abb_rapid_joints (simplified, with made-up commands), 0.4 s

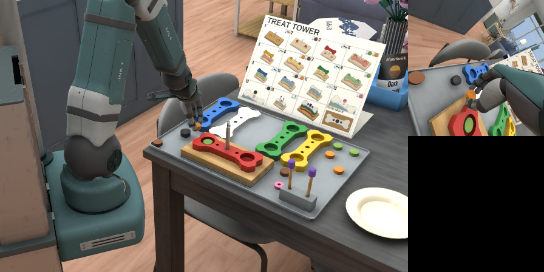R joints -43 16 133 -8 -19, 395 314 77, 18 -11 -98, 53 85 0, 22, tips 15 27 124, 24 63 126, 6 65 125. Torso joints 518. Base. Camera -29 -864 834, 30 79 -54, 94 -35 2
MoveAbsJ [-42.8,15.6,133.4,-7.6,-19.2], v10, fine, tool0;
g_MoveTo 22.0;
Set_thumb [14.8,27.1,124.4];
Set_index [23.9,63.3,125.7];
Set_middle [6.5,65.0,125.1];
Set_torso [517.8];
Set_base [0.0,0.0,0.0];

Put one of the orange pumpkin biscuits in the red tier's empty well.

MoveAbsJ [-32.5,16.6,124.8,0.1,-19.6], v300, fine, tool0;
g_MoveTo 6.9;
Set_thumb [15.8,33.2,123.4];
Set_index [23.8,59.3,124.7];
Set_middle [6.5,63.6,124.5];
